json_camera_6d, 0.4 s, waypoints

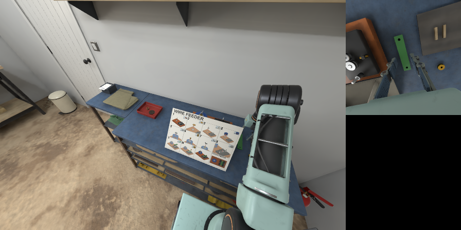R 508 151 826, 0 70 71, 92 28 -27, 44. Base. Camera 1543, 0 -70 -71
{"arm": {"position": [0.508, 0.151, 0.826], "rotation": [0.392, -0.655, 0.646, 0.920, 0.282, -0.273], "gripper": 0.044}, "base": [0.000, 0.000, 0.000]}

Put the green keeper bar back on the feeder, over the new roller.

{"arm": {"position": [0.508, 0.157, 0.831], "rotation": [0.393, -0.669, 0.631, 0.920, 0.280, -0.275], "gripper": 0.044}, "base": [0.000, 0.000, 0.001]}
